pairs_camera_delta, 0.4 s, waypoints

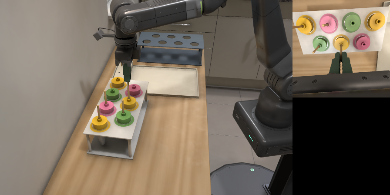R -63 -69 959, 1 80 60, 14 -59 79, 4. Base. Camera 737, -1 -80 -60

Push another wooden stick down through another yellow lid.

position x=+0 y=+36 z=+28 rotation rx=+0.1 ry=-0.2 rz=+0.3 grip=+20
